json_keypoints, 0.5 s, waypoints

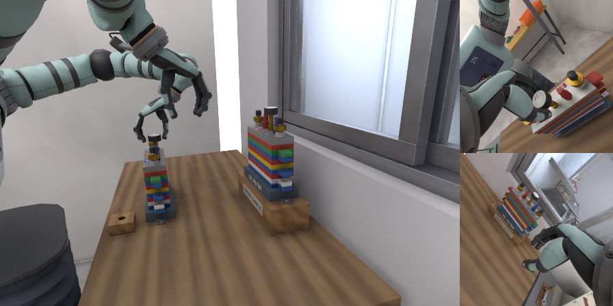R 427 -181 1112, 1 0 -100, 99 -12 1, 33, tips 13 16 105, 20 62 105, 6 62 106. L 441 96 1012, 0 0 -100, 97 -24 0, 44, tips 12 -11 104, 20 -68 105, 6 -68 106. Base. Camera 222 -668 1180, 50 82 -28, 85 -53 -5
{"right": {"points": [426.7, -181.4, 1232.0, 401.2, -178.0, 1111.9, 453.8, -184.3, 1112.2], "thumb": [13.1, 16.4, 104.7], "index": [20.2, 61.6, 105.1], "middle": [5.7, 62.2, 105.6]}, "left": {"points": [441.1, 96.3, 1132.2, 471.9, 88.6, 1012.1, 409.8, 104.0, 1012.3], "thumb": [12.5, -11.2, 104.2], "index": [20.2, -67.6, 105.1], "middle": [5.6, -68.0, 105.5]}, "base": [0.0, 0.0, 0.000]}

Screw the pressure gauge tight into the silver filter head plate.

{"right": {"points": [426.7, -180.5, 1232.1, 401.3, -177.1, 1112.0, 453.5, -183.5, 1112.3], "thumb": [13.1, 16.7, 104.7], "index": [20.2, 61.7, 105.0], "middle": [5.7, 62.2, 105.7]}, "left": {"points": [441.3, 97.7, 1130.9, 462.0, 122.0, 1010.9, 420.4, 73.4, 1010.9], "thumb": [11.9, -10.5, 104.2], "index": [20.2, -67.4, 105.0], "middle": [5.7, -68.7, 104.8]}}
